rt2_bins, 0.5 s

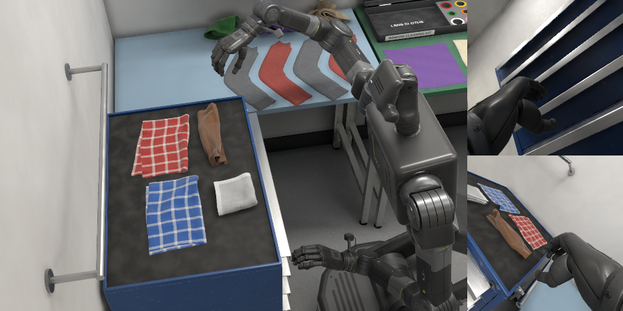R 494 -411 1083, 31 15 -94, 85 40 35, 36, tips 15 21 124, 21 72 125, 4 72 125, -12 73 122, -27 75 109. L 359 41 633, 94 -3 -34, -34 1 -94, 54, tips 15 -12 124, 21 -81 125, 4 -81 125, -12 -82 122, -28 -84 109. Base. Camera 624 1131 2286, -6 -70 -72, -99 14 -6

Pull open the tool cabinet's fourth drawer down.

0 128 128 128 128 128 128 159 128 128 128 128 128 128 128 128 128 128 128 128 128 128 128 128 129 126 128 128 130 110 128 128 128 128 128 128 128 128 128 128 128 128 128 128 128 128 128 128
